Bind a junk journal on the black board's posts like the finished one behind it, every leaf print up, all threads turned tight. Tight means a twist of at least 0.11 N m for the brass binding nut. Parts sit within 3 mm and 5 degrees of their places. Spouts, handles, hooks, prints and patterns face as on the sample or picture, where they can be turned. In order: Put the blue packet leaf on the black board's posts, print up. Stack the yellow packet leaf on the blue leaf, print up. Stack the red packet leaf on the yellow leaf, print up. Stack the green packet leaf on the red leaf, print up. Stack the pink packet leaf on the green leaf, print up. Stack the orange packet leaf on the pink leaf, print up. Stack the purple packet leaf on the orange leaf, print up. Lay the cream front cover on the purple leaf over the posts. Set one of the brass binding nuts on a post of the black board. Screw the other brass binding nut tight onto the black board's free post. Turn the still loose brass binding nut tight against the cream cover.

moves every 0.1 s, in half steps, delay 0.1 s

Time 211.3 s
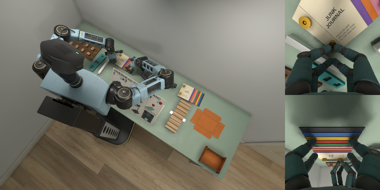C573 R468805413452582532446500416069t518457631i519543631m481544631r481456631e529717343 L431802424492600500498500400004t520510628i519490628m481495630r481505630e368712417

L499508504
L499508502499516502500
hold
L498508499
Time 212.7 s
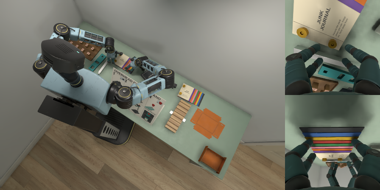C573 R468803412452582531446500416087t519448631i519552631m481549632r481451631e530716342 L431799425491600501485500401053t518534631i519466631m481468631r481532631e367709418

R523424483500502500500t500501500i500499500e528454468 L478422486500432500500
R531418477i500497500 L456418472502424501500
R538416472 L436424460500424500500
R539416470t500501500 L424432453499426502500
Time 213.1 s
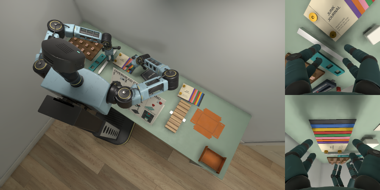C573 R473790409452582532445500417085t519449631i519551631m481549632r481451631e535708335 L426786421492600498524500403050t518533631i519467631m481467631r481533631e359702419

R541418472500500500500 L419438450499428502500
R536428473 L417440449499430502500
R524450481 L421444450499436502500
L430452455499444502500
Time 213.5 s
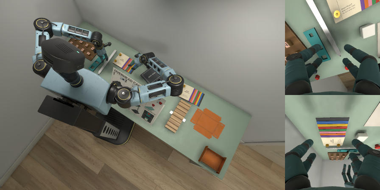C573 R479778405452582532444500417084t519450631i519550631m481549632r481451631e539703325 L413776413494600495560500420050t518533631i519467631m481467631r481533631e343698416

R504490495 L453468469499462502500
hold
hold
hold
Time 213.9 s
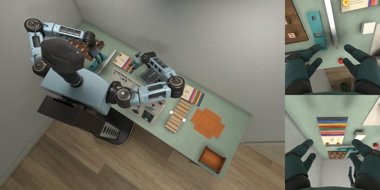C573 R480777405452582532445500417084t519450631i519550631m481549632r481451631e539703324 L407772410494600494572500431050t518533631i519467631m481467631r481533631e336696414

hold
L497500497
hold
hold
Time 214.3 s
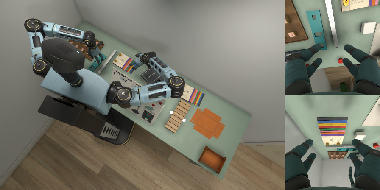C573 R480777405452582532445500417084t519450631i519550631m481549632r481451631e539703324 L407772410494600494572500431050t518533631i519467631m481467631r481533631e336696414

hold
hold
hold
hold
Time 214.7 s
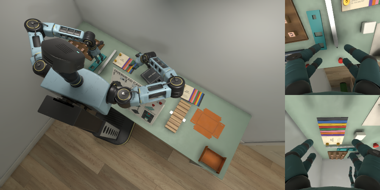C573 R480777405452582532445500417084t519450631i519550631m481549632r481451631e539703324 L407772410494600494572500431050t518533631i519467631m481467631r481533631e336696414

done
